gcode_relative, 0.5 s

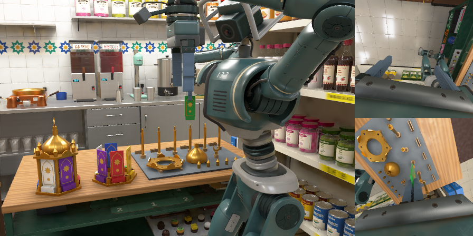R 70 -668 317, 0 -1 -100, -10 -100 1, 3. L 305 359 484, 0 0 -100, 0 -100 0, 110. Base. Camera 429 1016 538, -17 -97 -19, -99 17 -1

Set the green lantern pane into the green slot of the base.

T1 G91 G1 X96.3 Y66.0 Z-10.7 A0.2 B0.1 C-13.7 S0.0
